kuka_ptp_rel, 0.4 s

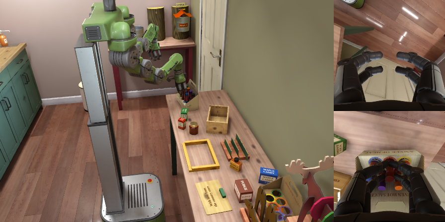R joints -56 49 -8 54 139 108 102, 439 286 935, 16 2 -99, -16 99 0, 0, tips 19 -8 144, 18 6 143, -18 17 146, -18 -16 146. L joints 69 31 43 27 136 126 2, 287 729 1025, 0 0 -100, -43 90 0, 26, tips 19 21 131, 18 -21 130, -18 -22 130, -18 22 131. Torso joints 823. Base. Camera 141 -1502 1879, 9 85 -52, 99 -13 -4

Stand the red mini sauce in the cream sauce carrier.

R: PTP_REL {A1 -0.04, A2 0.08, A3 0.20, A4 0.12, A5 -0.28, A6 0.57, A7 -0.28}
R: GRIP(27.1)
R: SET_thumb({thumb_x 0.0, thumb_y -12.1, thumb_z 1.8})
R: SET_index({index_x 0.0, index_y 14.5, index_z 2.8})
R: SET_middle({middle_x 0.0, middle_y 13.8, middle_z 3.0})
R: SET_ring({ring_x 0.0, ring_y -15.5, ring_z 2.6})
L: GRIP(26.6)
